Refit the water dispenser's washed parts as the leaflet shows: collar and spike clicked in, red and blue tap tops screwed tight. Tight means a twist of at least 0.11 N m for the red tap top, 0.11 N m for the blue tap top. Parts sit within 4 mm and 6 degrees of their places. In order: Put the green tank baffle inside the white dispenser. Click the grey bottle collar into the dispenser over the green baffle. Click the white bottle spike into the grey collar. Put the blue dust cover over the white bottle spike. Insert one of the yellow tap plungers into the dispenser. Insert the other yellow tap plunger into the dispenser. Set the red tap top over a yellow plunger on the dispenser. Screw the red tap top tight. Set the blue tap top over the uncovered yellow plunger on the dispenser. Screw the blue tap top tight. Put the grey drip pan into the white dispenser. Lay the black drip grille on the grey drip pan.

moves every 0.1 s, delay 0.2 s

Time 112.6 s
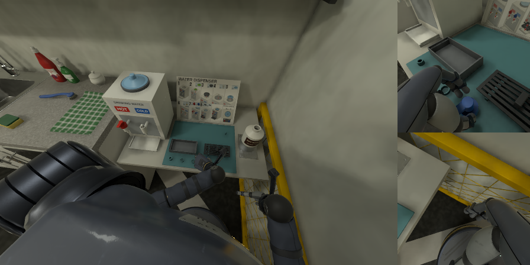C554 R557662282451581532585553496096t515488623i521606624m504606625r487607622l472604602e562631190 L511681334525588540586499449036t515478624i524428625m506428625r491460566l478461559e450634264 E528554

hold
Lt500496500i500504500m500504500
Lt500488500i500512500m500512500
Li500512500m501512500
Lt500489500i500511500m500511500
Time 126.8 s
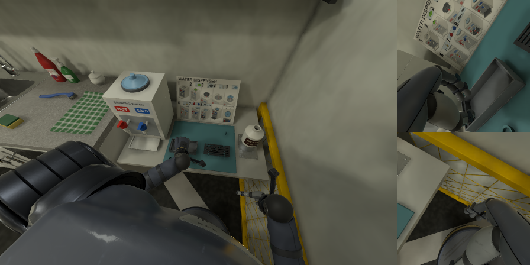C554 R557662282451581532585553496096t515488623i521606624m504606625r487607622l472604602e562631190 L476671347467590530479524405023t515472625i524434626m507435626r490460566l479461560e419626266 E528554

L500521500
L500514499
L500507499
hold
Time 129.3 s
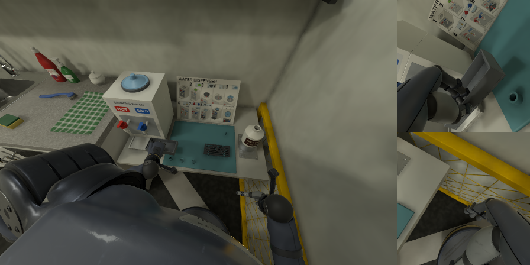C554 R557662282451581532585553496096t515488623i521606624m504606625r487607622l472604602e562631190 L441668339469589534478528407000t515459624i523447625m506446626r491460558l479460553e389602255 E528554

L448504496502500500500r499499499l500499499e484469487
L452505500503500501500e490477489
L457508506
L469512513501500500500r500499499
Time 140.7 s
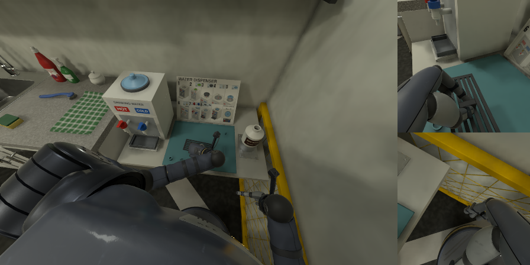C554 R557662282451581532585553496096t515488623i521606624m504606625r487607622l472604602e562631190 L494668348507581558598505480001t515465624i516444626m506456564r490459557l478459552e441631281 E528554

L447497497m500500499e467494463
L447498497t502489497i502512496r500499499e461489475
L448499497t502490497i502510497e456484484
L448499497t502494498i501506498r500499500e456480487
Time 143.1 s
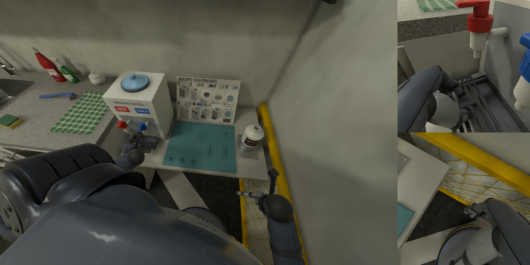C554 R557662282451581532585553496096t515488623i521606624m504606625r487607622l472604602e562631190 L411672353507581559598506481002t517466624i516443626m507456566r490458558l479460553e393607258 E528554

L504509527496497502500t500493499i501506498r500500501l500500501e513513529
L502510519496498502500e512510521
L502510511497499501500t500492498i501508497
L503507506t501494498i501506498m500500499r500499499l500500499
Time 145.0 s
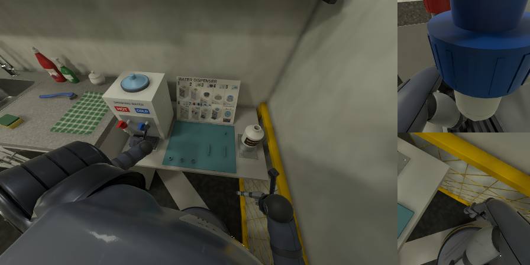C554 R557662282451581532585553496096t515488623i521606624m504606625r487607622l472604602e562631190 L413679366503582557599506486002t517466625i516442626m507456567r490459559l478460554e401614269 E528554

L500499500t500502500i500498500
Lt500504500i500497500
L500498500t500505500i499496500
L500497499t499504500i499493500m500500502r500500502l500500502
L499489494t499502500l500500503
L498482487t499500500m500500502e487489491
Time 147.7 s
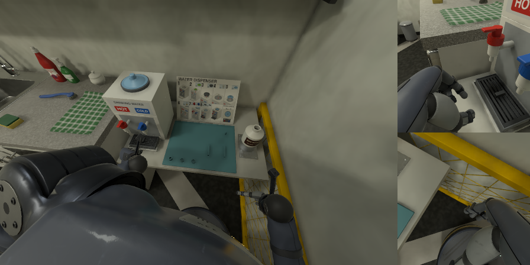C554 R557662282451581532585553496096t515488623i521606624m504606625r487607622l472604602e562631190 L420656335503582557599506486011t515472625i515435625m506457574r490460566l479461559e391601246 E528554

hold
hold
hold
hold
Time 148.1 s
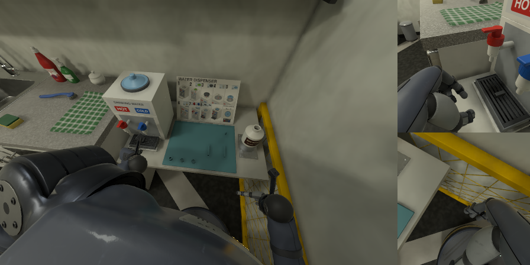C554 R557662282451581532585553496096t515488623i521606624m504606625r487607622l472604602e562631190 L420656335503582557599506486011t515472625i515435625m506457574r490460566l479461559e391601246 E528554

done
